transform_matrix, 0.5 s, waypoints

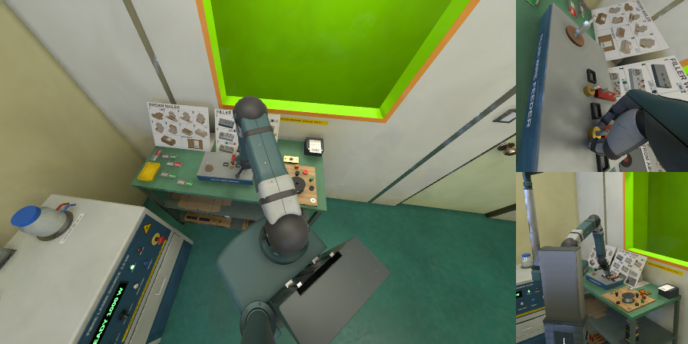R 564 -155 925, 1 -27 -96, 100 4 0, 7, tips 14 30 125, 16 62 125, 7 44 67. Base. Head -35 56. Camera -2 132 1797, 46 -32 -83, -57 -82 0
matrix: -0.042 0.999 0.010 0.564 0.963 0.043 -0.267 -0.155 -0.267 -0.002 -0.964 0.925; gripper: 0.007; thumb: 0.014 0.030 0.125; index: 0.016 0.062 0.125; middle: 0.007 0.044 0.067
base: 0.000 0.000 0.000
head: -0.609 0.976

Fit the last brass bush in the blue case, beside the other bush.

matrix: -0.042 0.999 0.011 0.564 0.963 0.044 -0.266 -0.155 -0.267 -0.001 -0.964 0.925; gripper: 0.014; thumb: 0.014 0.026 0.125; index: 0.016 0.066 0.125
